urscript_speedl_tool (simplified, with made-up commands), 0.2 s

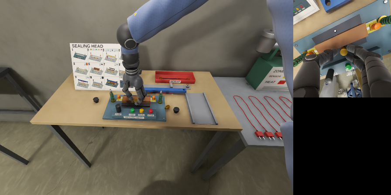R -70 507 518, 0 100 0, 87 0 -49, 25, tips 0 -24 177, 15 23 178, -15 23 178. Base. Head -4 43. Camera 571, 0 69 72, 100 0 0

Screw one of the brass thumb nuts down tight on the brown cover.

speedl(in_tool([-0.007, 0.004, 0.002, -0.02, 0.01, -1.90]), a=5)
rq_move(214)
set_thumb([0.000, 0.000, 0.000])
set_index([0.000, 0.000, 0.000])
set_middle([0.000, 0.000, 0.000])
set_base([0.000, 0.000, 0.00])
set_head([0.00, 0.00])
